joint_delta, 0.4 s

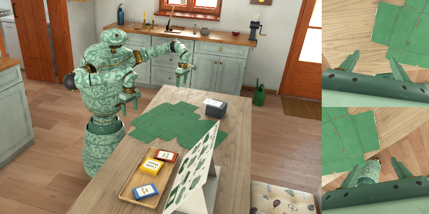R joints 130 51 -103 102 145 -114 87, 525 -264 151, 0 2 -100, 0 -100 -2, 80. L joints 130 51 -102 102 145 -114 87, 522 264 146, -1 -1 -100, 0 -100 1, 80. Torso joints 190. Base. Camera 1443 -1240 893, -52 71 -47, 80 60 4

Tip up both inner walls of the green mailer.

R359448527390374607391500 L362443528387377604395500 B500500500
